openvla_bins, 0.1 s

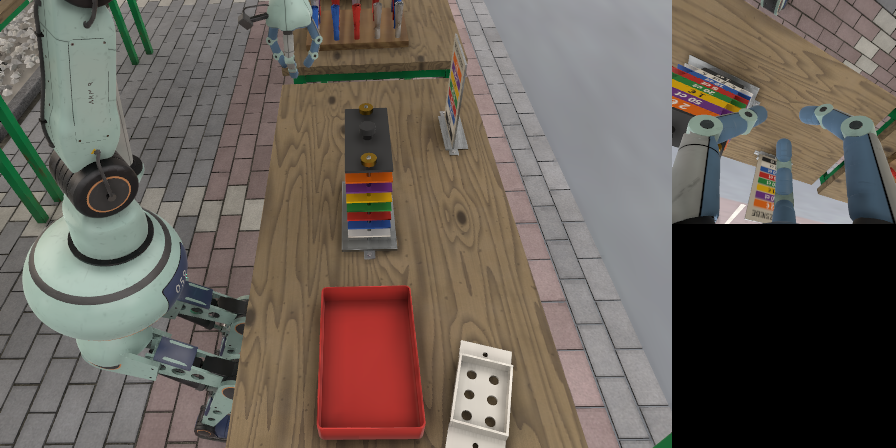R -86 -336 1028, 5 68 73, 5 -73 68, 39, tips 0 -28 146, 23 13 146, -23 14 146. Base. Camera 823, -5 -68 -73

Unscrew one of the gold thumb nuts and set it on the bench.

128 128 128 128 128 128 78 128 128 128 128 128 128 128 128 128 134 115 129
